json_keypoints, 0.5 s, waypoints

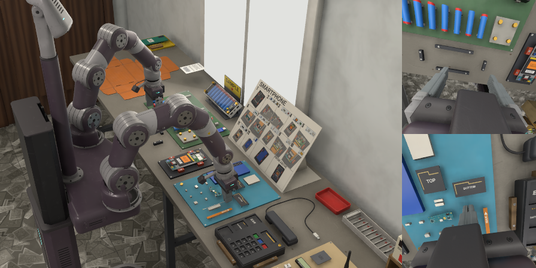R 465 -196 28, 14 0 -99, 1 -100 0, 1. L 407 348 135, 0 0 -100, 0 -100 0, 94. Base. Camera -308 -1447 1354, 38 72 -58, 89 -46 0
{"right": {"points": [448.3, -196.2, 147.1, 464.7, -185.8, 28.2, 465.0, -207.1, 28.3]}, "left": {"points": [407.0, 348.1, 254.5, 406.8, 291.2, 134.5, 406.8, 405.2, 134.6]}, "base": [0.0, 0.0, 0.000]}

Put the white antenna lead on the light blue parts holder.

{"right": {"points": [449.2, -196.2, 139.2, 465.0, -185.7, 20.3, 465.2, -206.1, 20.3]}, "left": {"points": [407.2, 348.8, 254.3, 407.0, 291.8, 134.3, 407.0, 405.8, 134.3]}, "base": [-0.1, 0.3, 0.000]}
